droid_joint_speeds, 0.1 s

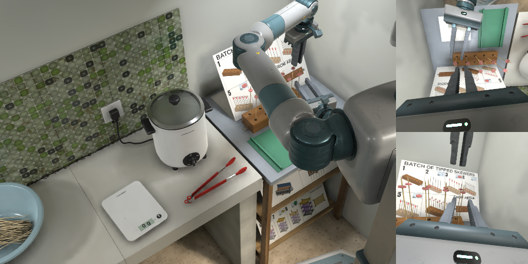R joints 3 -3 -23 94 107 23 69, 693 -65 157, 100 2 0, 2 -100 0, 35. L joints 88 4 -92 67 -95 86 -96, 706 -38 270, 7 2 -100, -36 93 0, 14. Torso joints 814. Base. Camera -636 684 1518, 66 -15 -74, -30 -95 -8

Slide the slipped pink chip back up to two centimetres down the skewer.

[-0.32, 0.03, -0.06, 0.32, -0.07, 0.03, -0.03, 0.53, 0.11, 0.46, -0.10, 0.96, -0.26, -0.01, 0.52, 0.62, 0.000, 0.000, 0.000, 0.00]
